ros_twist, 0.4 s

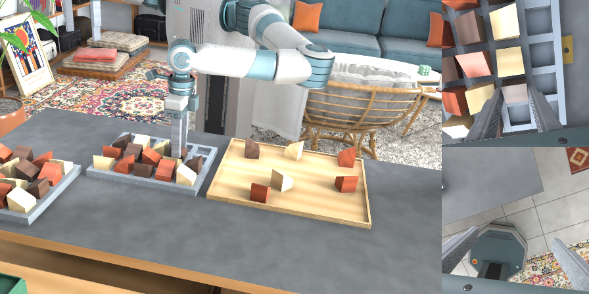R 514 -93 257, 0 0 -100, 0 -100 0, 128. L 561 381 45, 0 0 -100, -89 -45 0, 43. Base. Camera 1329 1114 620, -70 -54 -47, -64 77 7

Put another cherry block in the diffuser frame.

right_twist: {linear: {x: 0.001, y: -0.001, z: 0.000}, angular: {x: 0.00, y: 0.00, z: 0.00}}
right_gripper: {position: 0.128}
left_twist: {linear: {x: -0.074, y: 0.077, z: 0.162}, angular: {x: 0.00, y: 0.00, z: 0.02}}
left_gripper: {position: 0.056}
cmd_vel: {linear: {x: 0.000, y: 0.000}, angular: {z: 0.000}}
